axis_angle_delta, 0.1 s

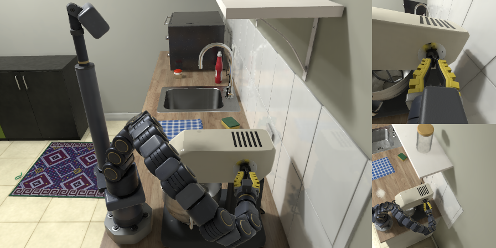R 322 -200 290, 49 86 -9, 87 -49 7, 4. Camera -9 -699 819, 26 81 -52, 95 -32 -2

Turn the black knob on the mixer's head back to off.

position: 0.1 0.3 0.0; rotation: -0.67 -0.24 0.71 0.7; gripper: 2.3
